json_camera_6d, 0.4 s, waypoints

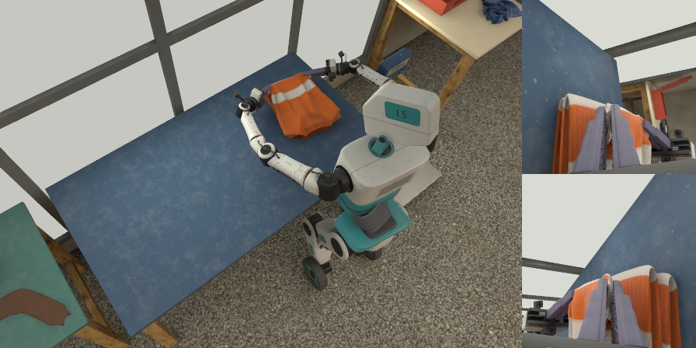R 237 -528 2144, -95 10 29, 31 37 88, 7. L 36 -442 2089, 47 -55 69, 29 -64 -71, 7. Base. Camera 1684, 3 -49 -87
{"right": {"position": [0.237, -0.528, 2.144], "rotation": [0.025, -0.923, 0.384, 0.305, 0.372, 0.876], "gripper": 0.007}, "left": {"position": [0.036, -0.442, 2.089], "rotation": [-0.834, -0.533, 0.143, 0.288, -0.641, -0.711], "gripper": 0.007}, "base": [0.000, 0.000, 0.000]}

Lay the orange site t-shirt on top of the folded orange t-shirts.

{"right": {"position": [0.237, -0.527, 2.148], "rotation": [0.041, -0.917, 0.398, 0.315, 0.389, 0.866], "gripper": 0.005}, "left": {"position": [0.035, -0.442, 2.092], "rotation": [-0.844, -0.515, 0.149, 0.277, -0.657, -0.701], "gripper": 0.006}, "base": [0.000, 0.000, 0.000]}
